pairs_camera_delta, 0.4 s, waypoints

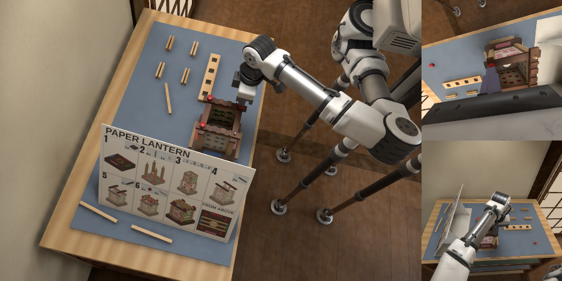R 96 -120 1000, -10 43 90, -23 87 -44, 0. Base. Camera 1852, 10 -43 -90

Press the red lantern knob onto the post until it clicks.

position x=-1 y=+3 z=+6 rotation rx=+0.0 ry=+0.0 rz=-0.1
